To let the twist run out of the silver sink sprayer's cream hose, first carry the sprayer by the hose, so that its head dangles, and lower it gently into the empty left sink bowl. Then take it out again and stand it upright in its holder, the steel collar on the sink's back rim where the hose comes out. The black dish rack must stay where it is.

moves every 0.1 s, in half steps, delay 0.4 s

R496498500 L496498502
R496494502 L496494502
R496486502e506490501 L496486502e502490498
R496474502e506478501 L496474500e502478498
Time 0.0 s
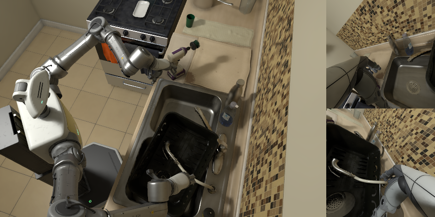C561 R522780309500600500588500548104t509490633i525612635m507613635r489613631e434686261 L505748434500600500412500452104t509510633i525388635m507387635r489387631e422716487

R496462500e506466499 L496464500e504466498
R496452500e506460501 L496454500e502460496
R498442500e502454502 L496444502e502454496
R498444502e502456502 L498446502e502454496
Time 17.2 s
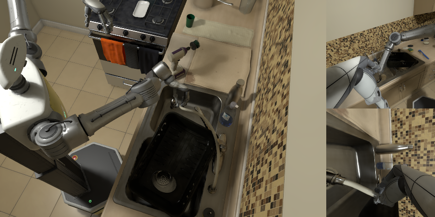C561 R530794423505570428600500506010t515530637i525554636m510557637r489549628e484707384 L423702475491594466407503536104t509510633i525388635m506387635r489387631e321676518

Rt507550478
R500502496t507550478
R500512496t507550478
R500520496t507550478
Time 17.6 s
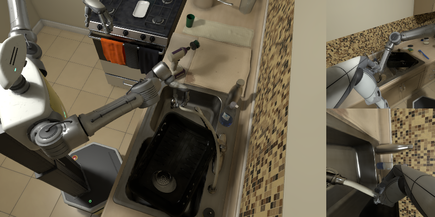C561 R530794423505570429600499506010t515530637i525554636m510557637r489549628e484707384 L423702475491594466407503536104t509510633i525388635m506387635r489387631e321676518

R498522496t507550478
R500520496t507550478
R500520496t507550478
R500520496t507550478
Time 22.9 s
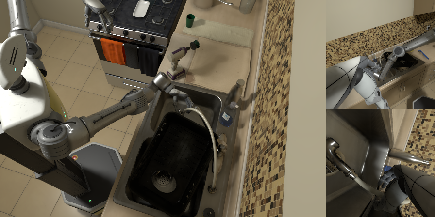C561 R534810419516541410597511522044t514520634i525580635m506581636r489581631e471736390 L423702475491594467407503536104t509510633i525388635m506387635r489387631e321676518

Re488514501
R497498494498498502500
hold
R496496496500500500500
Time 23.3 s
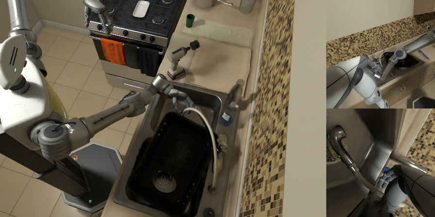C561 R534809418523526406595518527044t514520634i525580635m506581636r489581631e468742390 L423702475491594466407503536104t509510633i525388635m506387635r489387631e321677518

hold
hold
hold
hold
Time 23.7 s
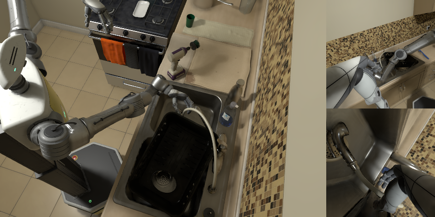C561 R535809418524523406594519529044t514520634i525580635m506581636r489581631e467743389 L423702475491594466407503536104t509510633i525388635m506387635r489387631e321676518

R497496494
R497496492
hold
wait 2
Rt501504500i500497500m500496500r500497500
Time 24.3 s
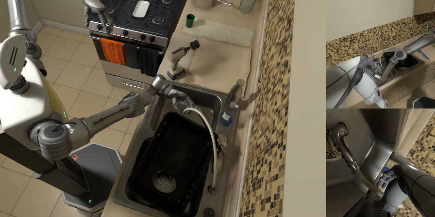C561 R535809418524523406594519529044t514520634i525580635m506581636r489581631e467743389 L423702475491594466407503536104t509510633i525388635m506387635r489387631e321676518

Rt501506500i500496500m500494500r500496500
Ri500496500r500496500
Rt501505500i500496500m500494500r500496500
Rt501504500i500496500m500494500r500496500
Rt501504500i500496500m500494500r500496500
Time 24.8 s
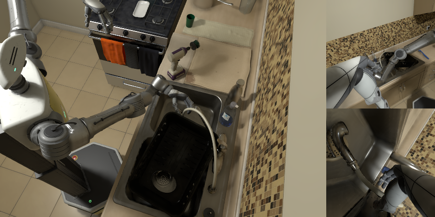C561 R535809417524523406594519529043t514521634i525580635m506580636r489581631e468742389 L423702475491594466407503536104t509510633i525388635m506387635r489387631e321676518

Rt501505500i500496500m500494500r500496500
Ri500496500m500494500r500496500
Rt501504500i500496500m500494500r500496500
Rt501504500i500496500m500494500r500496500
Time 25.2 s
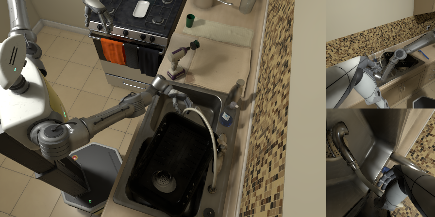C561 R535809417524523406594519529029t515528634i525574635m506572636r489575631e468742389 L423702475491594466407503536104t509510633i525388635m506387635r489387631e321676518

Rt501504500i500496500m500494499r500496500
Rt501505500i500496500m500494499r500496500
Rt501506500i500496500m500493499r500496500
Rt500502499i500495500r500496500
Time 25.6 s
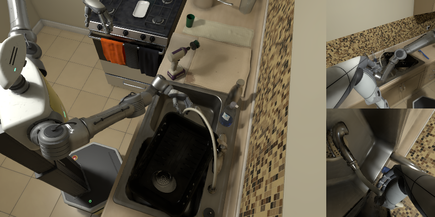C561 R535809417524523406594519529018t516532634i525569635m506565636r489570631e468742389 L423702475491594466407503536104t509510633i525388635m506387635r489387631e321676518

Ri500494500m500498498r500496500
Ri500494500r500496500
Ri500494499r500496500
Rt501505499i500498499m500498499r500495500
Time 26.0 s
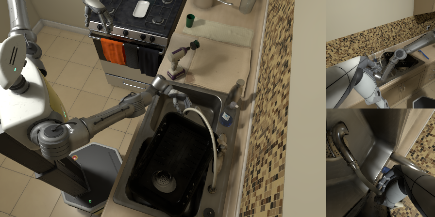C561 R535809417524523406594519529014t516534635i525566636m507562637r489565631e468742389 L423702475491594466407503536104t509510633i525388635m506387635r489387631e321676518

Rt502519495i498492497m500494498r500494500
Rt504532488i497485493m499491496
Rt505541482i496479490m499489494
Rt505540482r500494497
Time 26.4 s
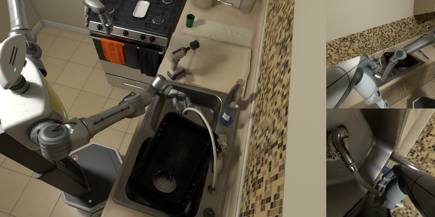C561 R535809417524523406594519529014t515531635i525561636m507561636r489561631e468742389 L423702475491594466407503536104t509510633i525388635m506387635r489387631e321676518

Rt505539483m500489495r500493497
Rt505539483r500494497
Rt505539483i502479491m499488495
Rt505540483
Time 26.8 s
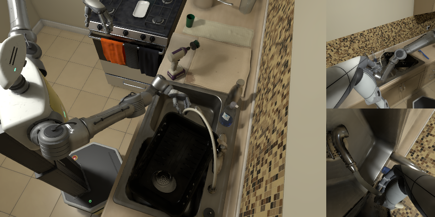C561 R535808417524523406594519529012t515532635i524561635m506560635r489558632e468742389 L423702475491594466407503536104t509510633i525388635m506387635r489387631e321676518

Rt505540482
R496486496t505540482i503478490m500488494
R498466496t505540482
R498438498t505540482
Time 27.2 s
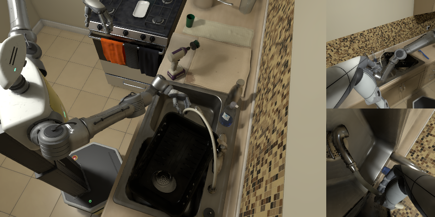C561 R535809417524523406594519529012t516532635i519561635m506560636r489558632e468742389 L423702475491594466407503536104t509510633i525388635m506387635r489387631e321676518

R498412498t505540482
R500394498t505540482
R502384500t505540482e537412490
R500382502t505540482e527412493
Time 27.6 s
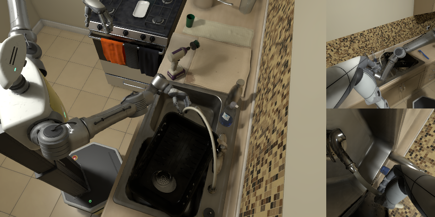C561 R535804418525523406594519529012t515532635i518561635m505559636r489558631e471739388 L423702475491594466407503536104t509510633i525388635m506387635r489387631e321676518

R500380502t505540482e521418494
R500382502t505540482e510410497
R500382502t505540482e497396512 Le507508505
R500382502t505540482e488392517
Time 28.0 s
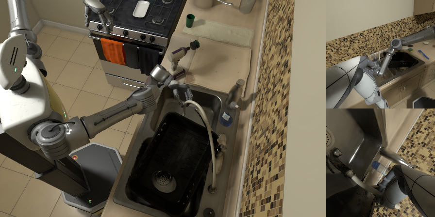C561 R535783418525523406594519530011t516532635i518561635m505559635r489558632e482721384 L423702475491594466407503536104t509510633i525388635m506387635r489387631e321676518

R500380502t505540483e482396512
R496380496502500500500t505540483i503478491e486398498
R496380483508500503500t505540482m500487493e493396477
R494388465515498508500t505540483e495384453
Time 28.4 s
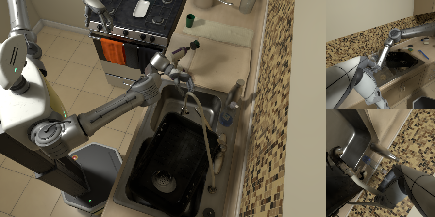C561 R535760419525523406594519530011t516533635i518561635m506560636r489558632e486700382 L423702475491594466407503536104t509510633i525388635m506387635r489387631e321676518

R489400440521496511500t505540482m500485492e503384420
R485420422527494513500t505540482e515402389
R484446412532492516500t505541482i501478491e522428368
R487470408534492516500t505541482m499484492e521450359
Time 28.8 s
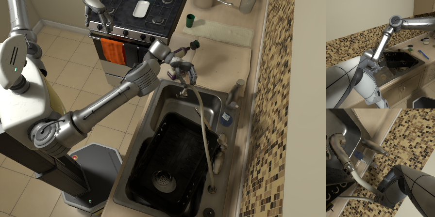C561 R535736417525528407593519531012t516533635i520560635m506562638r489553629e484677380 L423702475491594466407503536104t509510633i525388635m506387635r489387631e321677518

R487486406532494516500t505540482i500477490e517470357
R489498408532494518500t505541482m499483492r500501501e517494353
R493508409532494518500t505541482i496478490e514512351
R499516409532494516500t505541482
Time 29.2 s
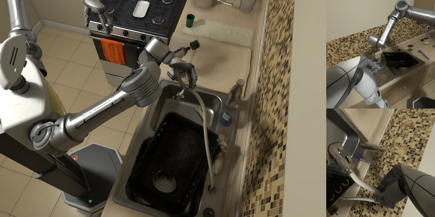C561 R532723402527548417589521541011t516534635i523560636m507562637r489552629e487655356 L423702475491594466407503535104t509510633i525388635m506387635r489387631e321677518

R501526409530494516500t505541482i497477490
R504534414528494515500t505542482
R508542418528494515500t506542481
R513548423527494513500t506543481m499482492
